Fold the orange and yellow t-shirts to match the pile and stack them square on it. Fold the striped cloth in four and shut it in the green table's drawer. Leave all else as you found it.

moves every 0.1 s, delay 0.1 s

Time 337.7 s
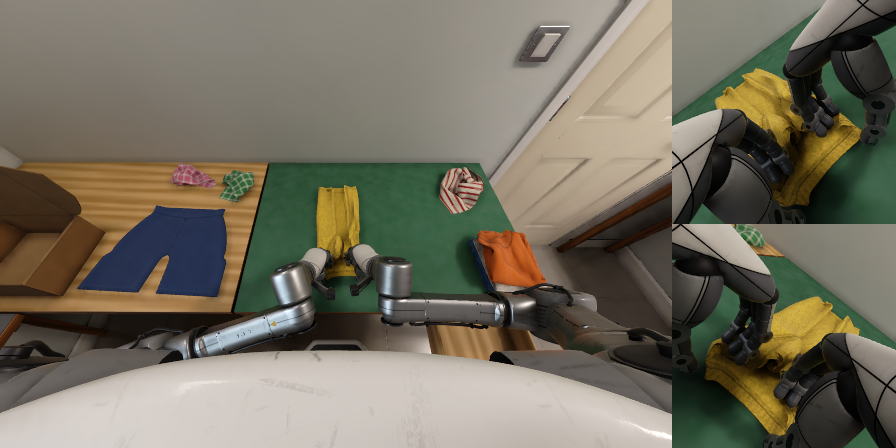C555 R509668320490599498468498595036t514525634i525577635m507577636r489577631e609619276 L486668318511599500476502403036t514475634i525423635m507423635r489423631e397635255 E500556

hold
R500500499
R500501499501500500500 L500501499501500500500
R500502499502500501500m499500500 L500502499502499499500
R499502498503500501500 L500502499502499499500
R499502498 L500502499502500499500
R499502499 L500502499
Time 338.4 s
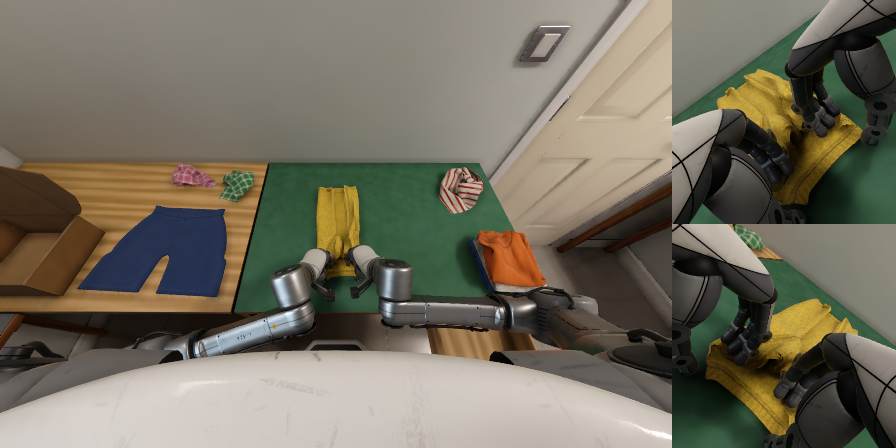C555 R509668320489599501468495595036t514525634i525577635m506577635r489577631e609620274 L486669318512599502477505403036t514475634i525423635m507423635r489423631e397635253 E500556

L500502500m500500501r500499500
hold
R500501499
hold
Rm501501500
Lm500498501
Rm501501501
Rt500503500i500498500m500499501r500497500 Lt500498500i500502500m500501501r500502500
R499500500t501505500i500496500m500497501r500495500 L500502500t501495500i500504500m500504500r500505500
R499501501500500500500i500496500m500496500r500495500 L500501501i500504500
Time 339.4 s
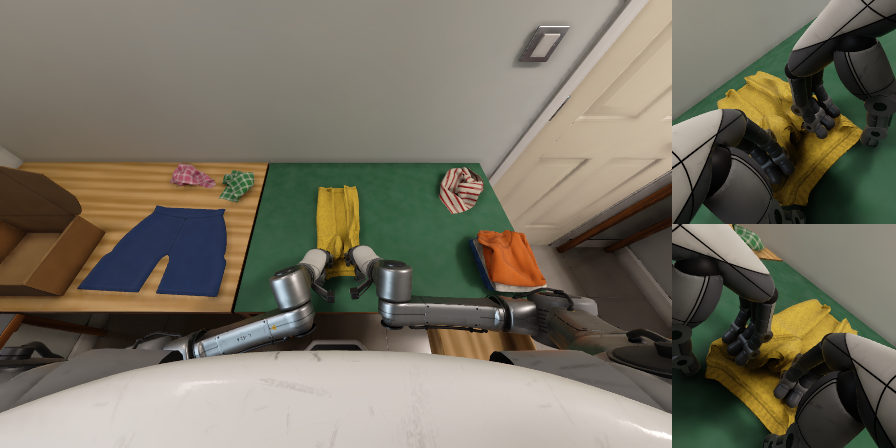C555 R509669321489599502468495595035t514525634i525577635m507576635r489577631e609620274 L486669318512599503477506403035t514475634i525423635m506424635r489423631e397635253 E500556

R499501502t501504500i500496500m500496500r500495500 L500501502t501496500i500504500m500504500r500505500
R499501502t501503500i500496500m500496500r500495500 L500501502t501497500i500504500m500503501r500505500
R498501502t501503500i500496500m500496501r500495500 L501501502t501497500i500504500m500503501r500505500
R499500502t501503500i500495500m500497501r500495500 Lt501497500i500504500m500503501r500505500
R499501501t501503500i500495500m500496501r500494500 L500502501t501497500i500504500m500504500r500505500
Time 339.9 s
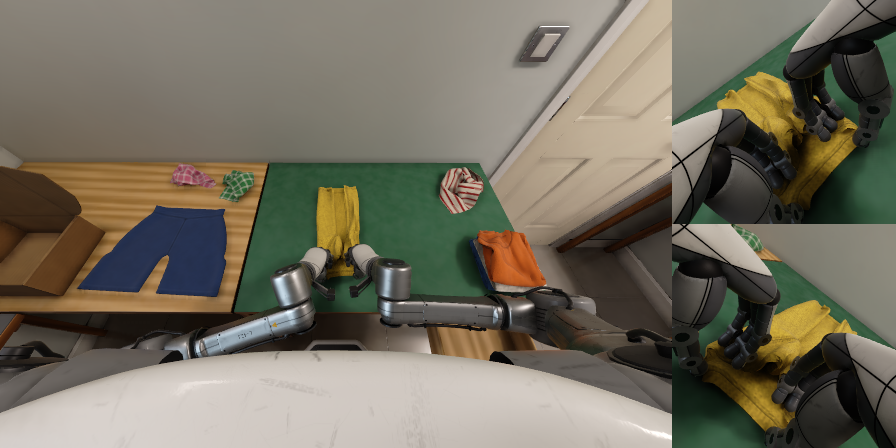C555 R509669322489599502468494595022t515532634i525570635m507570635r489569632e608620275 L487669320512599503477506403022t515469634i525430635m507431635r489431631e397635254 E500556

R499501501t501503500i500495500m500496500r500494500 L500502502t501497500i500504500m500504500r500505500
R499501502t501504500i500495500m500496500r500494500 L500502502t501496500i500505500m500504501r500505500
R499502502i500495500m500496500r500494500 L500502501i500505500m500503501r500505500
Rt501504500i500495500m500496501r500494500 L500502500t501496500i500505500m500503501r500506500
Rt501504500i500495500m500497501r500494499 Lt501496500i500505500m500504501r500506500
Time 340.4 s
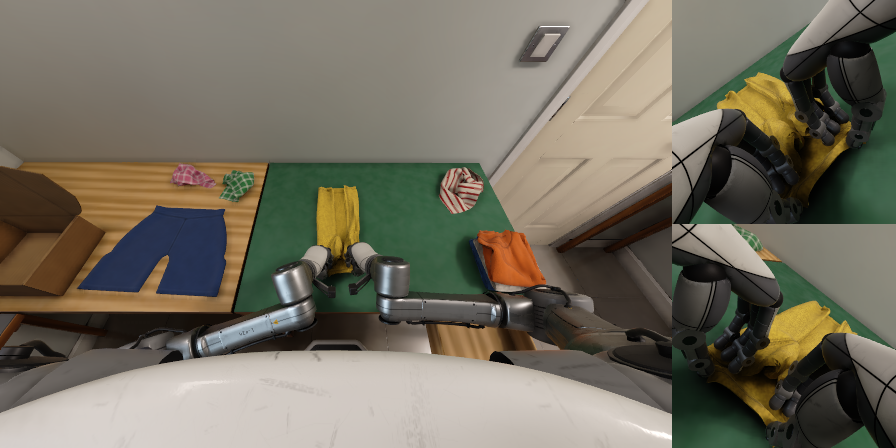C555 R508669323489599502468494595010t516536634i525562635m507564634r489560632e608620276 L487669321512599503477506403011t516464634i525437635m506437635r489438632e397635255 E500556

Rt501504500i500495500m500497501r500493499 Lt501496500i500505500m500504501r500506500
Rt501504500i500494500m500496501 Lt501496500i499505500m500504501r500506499
Rt501505500i500494499m500496500 Lt501496500i499506499m500504500r500506499
R500501498t501505500i500495499m500501500 Lt501495500i500506499m500499500
Rt501506500 Lt501495500i500505499m500498500
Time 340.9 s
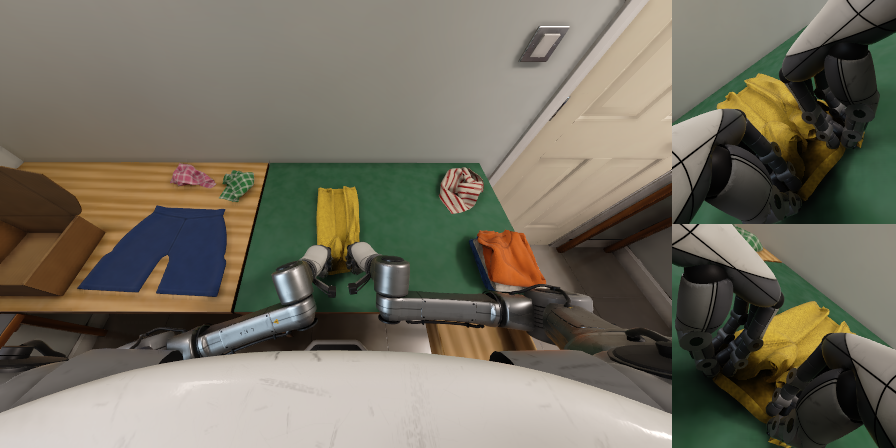C555 R508668324489599502468494595000t517540635i525554636m507558635r489552631e608620276 L487668321512599503477506403000t517459635i525444636m506443635r489446631e398635256 E500556

R500502499t501507500 Lt501494500
Rt501508499 Lt501493499
Rt502514495i497492497m500498500 Lt502486495i497508497m500502500
Rt503528488i495484493m499494498 Lt503472488i495516493m500507498
Rt505540479i493477489m499490496 Lt505460479i493523489m499510496
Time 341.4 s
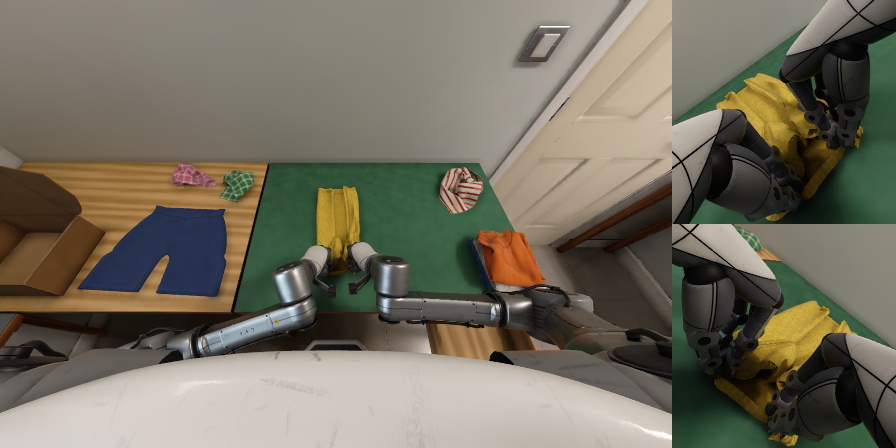C555 R508669323489599502468495595000t517544635i525554636m507559634r489552631e608620276 L487669321512599503477506403000t517456635i525445636m506443634r489448631e398635256 E500556

Rt505539479i493476488 Lt505462479i494524488
Rt504533481 Lt505464480
Rt504532481 Lt504466481
Rt504532481 Lt504469482
Rt504532482i491476488 Lt504469482
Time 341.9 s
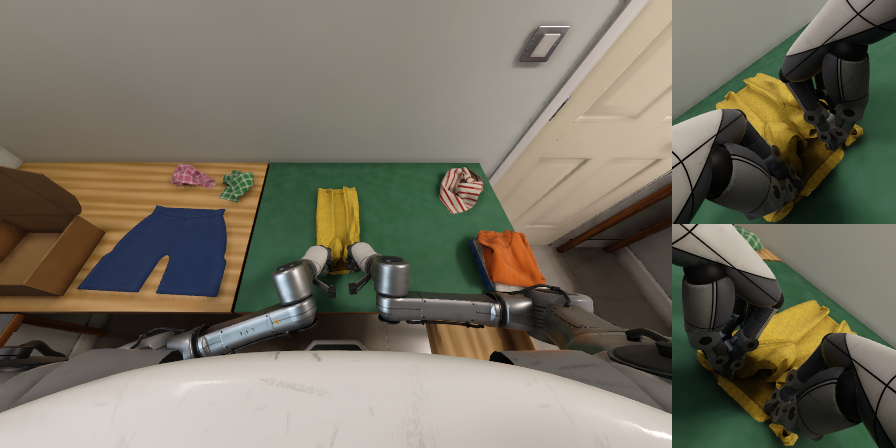C555 R508669323489599502468495595000t519552633i528555636m506553632r489551631e608620276 L487669321512599503477505403000t519448632i526444636m505450632r489449631e398635255 E500556

Rt504531482 Lt504470482
Rt504531482 Lt504470482
R499498500t504531482 L499500501t504470482
R499495504499501500500t504531482 L499496504499500501500t504470482
R499491508498501500500t504531482 L499492508498500501500t504470482
R499488511498500500500t504531482 L500489511498500500500t504470483
R500487511498500500500t504531482 L500488511498500500500t504470483
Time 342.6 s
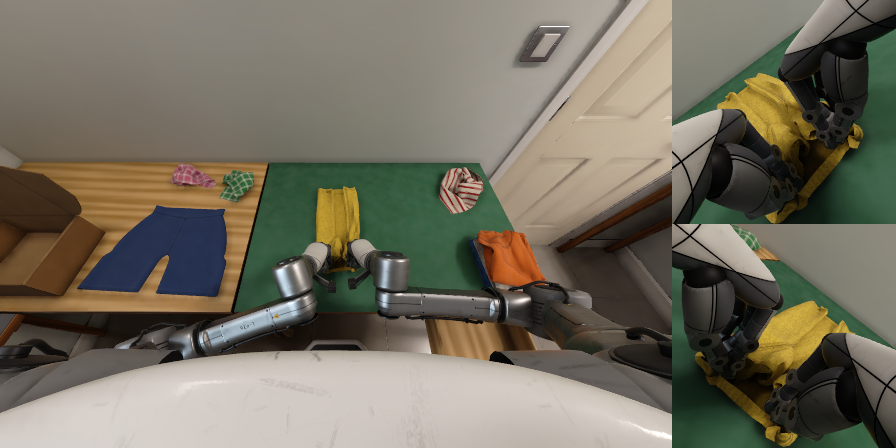C555 R508666326489599500469496595000t519552633i527556636m506551631r489551631e607619278 L487667323511599501477504403000t519448632i527443636m505451631r489449631e398635258 E500556

R500487511498500500500t504531482 L500486511498500500500t504470482
R499486512497500500500t504531482 L499485512497500500500t503470482i492526487
R499486512497500500500t504531482 L499486513497500500500t503470482
R499486513497500500500t504531482 L499486514497500500500t503470482
R500486514498500500500t504531482e499487519 L500485514498500500500t503470482
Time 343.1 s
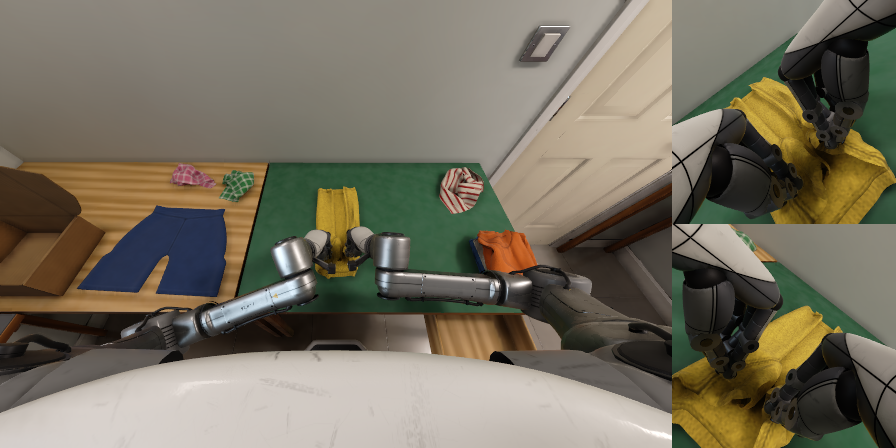C555 R508660331488599495469501595000t519553633i527556636m506551631r489551631e607615284 L487661329511599496477499403000t519447632i527443636m505451631r489449631e399633265 E500556

R499485515498500500500t504531482 L500485515497500500500t501482491i495515493m501498501r500496500
R499484516497500500500t504531482 L499485516497500500500t501482491
R500487513497500499500t504531482 L499487513t504481490i495516492
R500492507t504531482 L499492506499500500500t504482490i495516493
Rt504531482 Lt503487493i494512495m500499501
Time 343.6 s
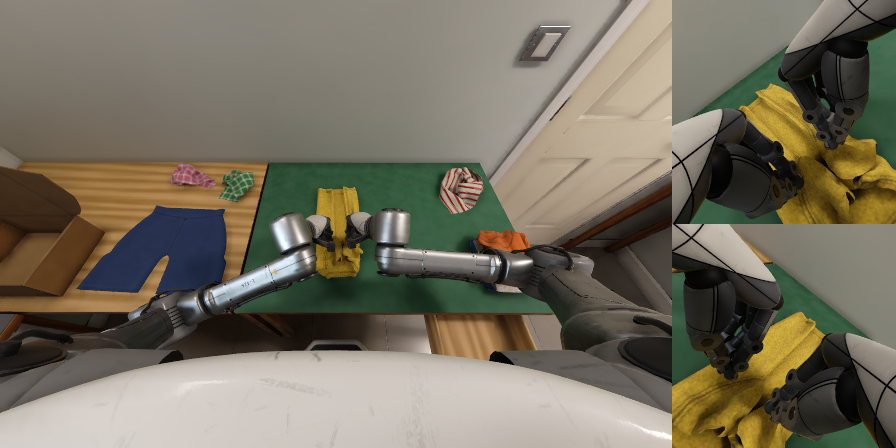C555 R508653339489599490469506595000t519553633i528556636m506551631r489551631e606609294 L487654336511599491477494403000t519446631i530445635m506449632r489445631e401630275 E500556

Rt500503499i496494497m500506503r500504500 Lt501496497i494506498m500497502
Rt500500499i497495498 Lt499505501i496502500m500495503
Rt501506496i497491496m500503501 Lt499506501i498503500
Rm500502501
Rt500500499i498495498m501504502 Li499503499m500495502
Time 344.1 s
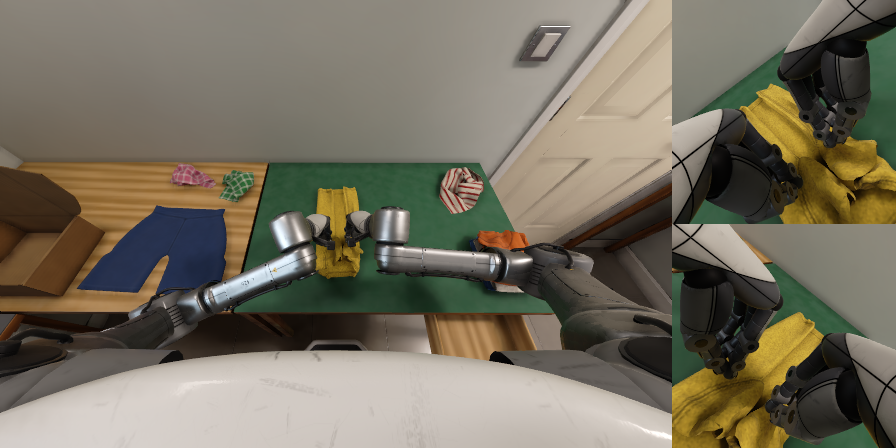C555 R508653339489599491469506595000t519551632i527557636m506553632r489555631e606609294 L487653336511599491477494403000t519450632i527443637m506448633r489445631e401630275 E500556

R500500500t500497500i498497499 L500499501t500502500i500501500 B499500500
R500500501m500505502 L500499502e499497506 B498500500
R500499503 L500499503 B496500500
R499499505i499498500m500501501 L499500504 B494500500
R499499506i500498500 L499500506 B493499500
